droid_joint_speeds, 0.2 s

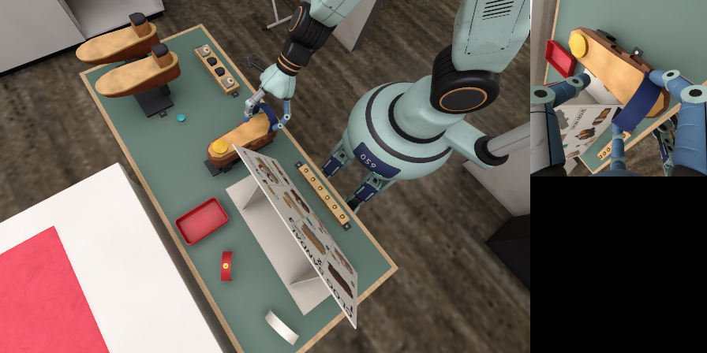R joints 65 22 133 82 29 54, 271 -341 151, 50 -7 -86, -84 22 -50, 87, tips 0 -49 146, 47 25 147, -47 25 146. Torso joints 315. Base. Camera 594 -98 746, -31 -17 -94, -65 75 7

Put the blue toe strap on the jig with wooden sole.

[-0.03, 0.03, -0.03, -0.06, -0.05, 0.08, 0.49, 0.000, 0.000, 0.000, -0.010, -0.005, -0.005, 0.005, 0.000, 0.000, 0.000, 0.000, 0.000, 0.00]
